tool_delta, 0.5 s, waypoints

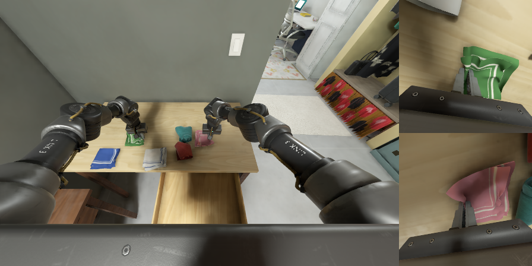R 67 708 516, -6 99 9, -100 -6 0, 3. L -380 707 519, -6 100 7, -99 -5 -13, 8. Base. Head 0 52. Camera 1503, 0 79 62, 100 0 0

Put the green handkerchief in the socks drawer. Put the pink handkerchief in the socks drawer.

R497507470500500500502 L502507470500501500497 B501500500 E501500
